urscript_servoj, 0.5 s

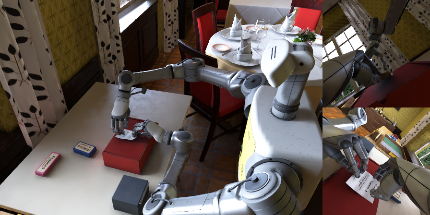R joints 58 57 -56 74 -68 69 113, 644 -219 131, 0 0 -100, 7 100 0, 34, tips 14 25 134, 25 75 135, 6 76 135, -11 76 131. L joints 50 0 -85 85 -43 -89 96, 576 -212 126, 80 -10 -59, -59 7 -81, 0, tips 17 -42 134, 25 -54 135, 6 -57 135, -11 -55 131. Torso joints 714. Camera 241 650 953, 20 -78 -60, -97 -24 -1
servoj([1.0039, 0.9867, -0.9797, 1.2921, -1.1832, 1.2025, 1.9717]) # right
rq_move(171) # right
set_thumb([0.014, 0.025, 0.134]) # right
set_index([0.025, 0.075, 0.135]) # right
set_middle([0.006, 0.076, 0.135]) # right
set_ring([-0.011, 0.076, 0.131]) # right
servoj([0.8732, 0.0018, -1.4901, 1.4858, -0.7553, -1.5572, 1.6749]) # left
rq_move(255) # left
set_thumb([0.017, -0.042, 0.134]) # left
set_index([0.025, -0.054, 0.135]) # left
set_middle([0.006, -0.057, 0.135]) # left
set_ring([-0.011, -0.055, 0.131]) # left
set_torso([0.714])

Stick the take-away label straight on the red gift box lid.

servoj([0.9977, 0.9833, -0.9809, 1.2864, -1.1845, 1.1984, 1.9637]) # right
rq_move(170) # right
set_index([0.024, 0.076, 0.135]) # right
set_ring([-0.011, 0.075, 0.131]) # right
servoj([0.8900, -0.0334, -1.5000, 1.4507, -0.7326, -1.6281, 1.6823]) # left
set_thumb([0.017, -0.047, 0.133]) # left
set_index([0.024, -0.050, 0.134]) # left
